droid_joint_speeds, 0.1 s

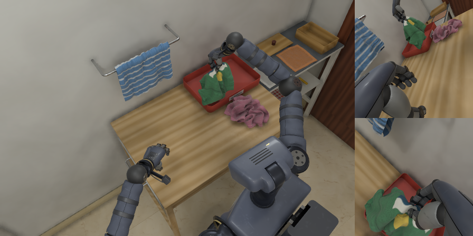R joints 109 54 -78 73 83 -91 18, 604 -388 1078, -13 1 -99, 99 0 -13, 0, tips 16 46 122, 22 59 126, 4 56 124, -13 52 121, -28 54 109. L joints 96 61 -76 121 106 -53 -4, 453 107 1005, 11 -24 -97, -41 87 -26, 50, tips 15 -14 124, 21 -79 125, 4 -79 125, -13 -80 121, -28 -82 109. Torso joints 560. Base. Camera -59 385 2099, 47 -35 -81, -68 -73 -8

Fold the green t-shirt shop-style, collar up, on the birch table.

[-0.01, 0.04, -0.03, 0.02, -0.13, 0.03, 0.18, 1.00, 0.000, 0.000, 0.000, 0.000, 0.000, 0.000, 0.000, 0.000, 0.000, 0.000, 0.000, 0.000, 0.000, 0.000, 0.000, 0.00, 0.01, 0.00, 0.01, 0.00, 0.00, 0.00, 0.48, 0.000, 0.000, 0.000, 0.000, 0.000, 0.000, 0.000, 0.000, 0.000, 0.000, 0.000, 0.000, 0.000, 0.000, 0.000, 0.000, 0.000, 0.000, 0.00]
